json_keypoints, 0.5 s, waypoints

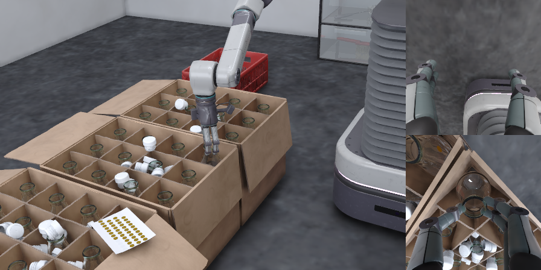R 482 -522 335, 0 1 -100, 72 70 1, 30, tips 0 -23 145, 12 25 146, -12 22 146. L 465 200 347, 0 0 -100, 0 -100 0, 126, tips 0 75 145, 12 -74 147, -12 -74 147. Camera 1603 199 1099, -73 -48 -48, -52 85 -6
{"right": {"points": [482.4, -523.0, 454.9, 464.5, -539.3, 334.7, 500.3, -504.4, 335.1], "thumb": [0.0, -23.3, 144.7], "index": [11.5, 25.4, 146.3], "middle": [-11.5, 22.0, 145.8]}, "left": {"points": [465.5, 200.0, 467.2, 465.1, 127.3, 347.0, 465.2, 273.4, 347.4], "thumb": [0.0, 75.1, 145.4], "index": [11.5, -74.1, 146.5], "middle": [-11.5, -74.1, 146.5]}}

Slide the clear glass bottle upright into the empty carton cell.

{"right": {"points": [482.2, -523.1, 421.4, 470.1, -534.3, 301.2, 495.3, -509.8, 301.5], "thumb": [0.0, 1.9, 134.2], "index": [11.5, 0.6, 136.4], "middle": [-11.5, 5.2, 140.2]}, "left": {"points": [465.3, 200.4, 467.1, 465.1, 127.5, 347.0, 465.2, 273.6, 347.2]}}
